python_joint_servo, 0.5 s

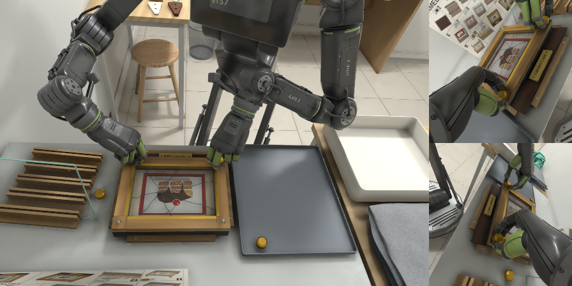R joints 45 28 -44 78 84 -89 -73, 468 -124 856, -1 0 -100, -28 96 1, 16, tips 16 32 124, 24 63 125, 6 63 125, -10 41 57, -21 40 52. L joints 10 23 -42 130 1 -93 42, 365 85 857, -1 -1 -100, -99 12 0, 16, tips 15 -32 124, 24 -64 125, 5 -63 124, -10 -41 57, -22 -40 53. Torso joints 456. Base. Camera 828 210 1452, -64 -20 -75, -39 92 9
right.servo_j([0.788, 0.489, -0.767, 1.361, 1.461, -1.545, -1.280])
right.gripper.move(0.016)
right.move_thumb(0.016, 0.032, 0.124)
right.move_index(0.024, 0.063, 0.125)
right.move_middle(0.006, 0.063, 0.125)
right.move_ring(-0.010, 0.041, 0.057)
right.move_little(-0.021, 0.040, 0.052)
left.servo_j([0.183, 0.397, -0.739, 2.270, 0.017, -1.615, 0.731])
left.gripper.move(0.016)
left.move_thumb(0.015, -0.032, 0.124)
left.move_index(0.024, -0.064, 0.125)
left.move_middle(0.005, -0.063, 0.124)
left.move_ring(-0.010, -0.041, 0.057)
left.move_little(-0.022, -0.040, 0.053)
torso.move(0.456)
base.move(0.000, 0.000, 0.000)

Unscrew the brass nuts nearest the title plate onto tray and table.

right.servo_j([0.764, 0.504, -0.751, 1.403, 1.437, -1.503, -1.194])
right.gripper.move(0.018)
right.move_thumb(0.016, 0.030, 0.124)
right.move_index(0.024, 0.065, 0.125)
right.move_middle(0.006, 0.064, 0.124)
right.move_ring(-0.009, 0.041, 0.057)
left.servo_j([0.193, 0.430, -0.738, 2.270, 0.073, -1.567, 0.680])
left.gripper.move(0.018)
left.move_thumb(0.015, -0.031, 0.124)
left.move_index(0.024, -0.066, 0.125)
left.move_middle(0.005, -0.064, 0.124)
left.move_ring(-0.010, -0.041, 0.058)
left.move_little(-0.021, -0.040, 0.052)
